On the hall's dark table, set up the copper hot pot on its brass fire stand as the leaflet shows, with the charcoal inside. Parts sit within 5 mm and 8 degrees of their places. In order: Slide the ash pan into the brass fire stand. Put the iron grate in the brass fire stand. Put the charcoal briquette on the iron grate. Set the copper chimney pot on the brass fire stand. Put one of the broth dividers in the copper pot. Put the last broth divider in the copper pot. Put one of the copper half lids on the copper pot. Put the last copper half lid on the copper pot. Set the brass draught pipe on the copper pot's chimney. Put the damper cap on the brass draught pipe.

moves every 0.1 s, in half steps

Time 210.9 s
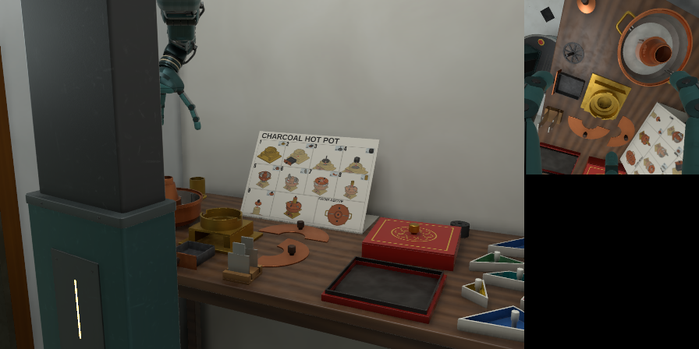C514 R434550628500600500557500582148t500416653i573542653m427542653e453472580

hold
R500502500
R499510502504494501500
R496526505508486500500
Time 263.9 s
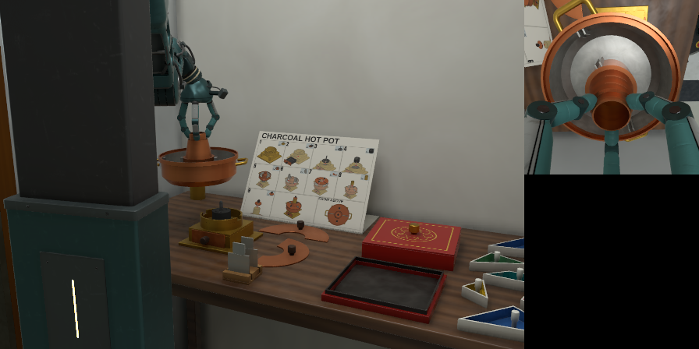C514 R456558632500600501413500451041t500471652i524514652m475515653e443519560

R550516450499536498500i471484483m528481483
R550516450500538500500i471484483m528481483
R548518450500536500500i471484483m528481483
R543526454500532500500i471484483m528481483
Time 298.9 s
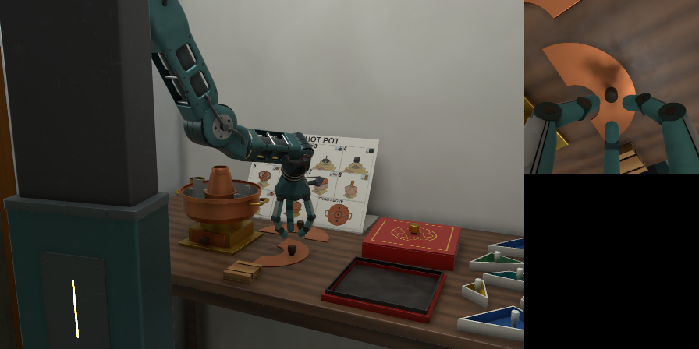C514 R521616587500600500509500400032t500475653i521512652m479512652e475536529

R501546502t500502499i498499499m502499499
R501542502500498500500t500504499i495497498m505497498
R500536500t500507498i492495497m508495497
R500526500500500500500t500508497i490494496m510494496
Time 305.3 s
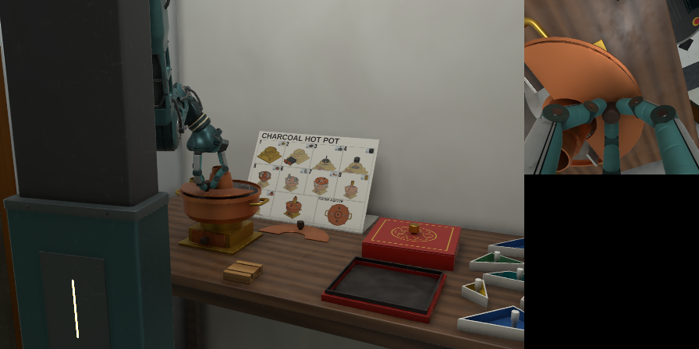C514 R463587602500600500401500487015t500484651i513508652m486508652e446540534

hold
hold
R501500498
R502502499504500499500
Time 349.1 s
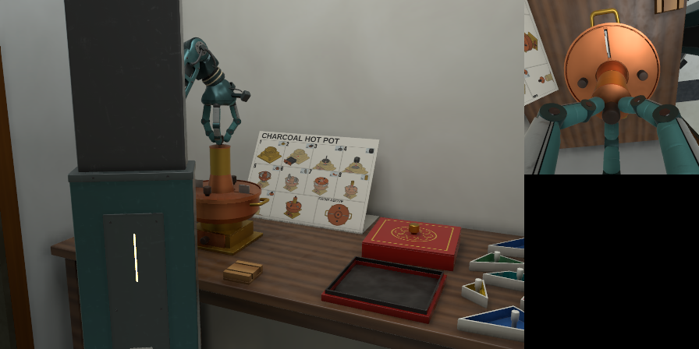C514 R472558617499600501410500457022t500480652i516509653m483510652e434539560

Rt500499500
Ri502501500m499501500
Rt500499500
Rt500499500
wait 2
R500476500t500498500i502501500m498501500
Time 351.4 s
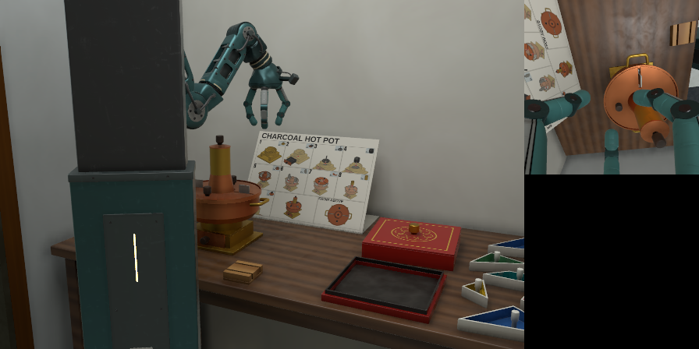C514 R504547623500600500410500457060t500462652i533519653m467519653e454534580

hold
hold
hold
hold
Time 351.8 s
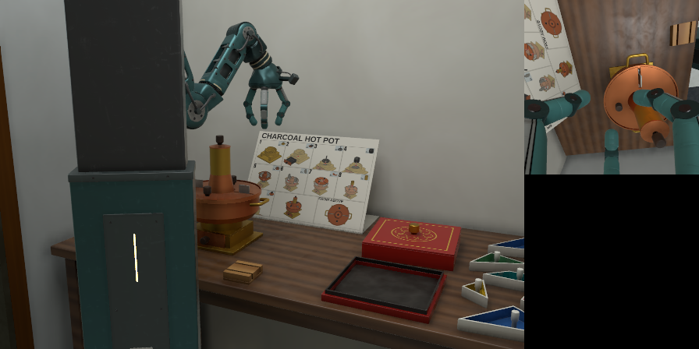C514 R503547623500600500410500457060t500462652i533519653m467519653e454534580

done
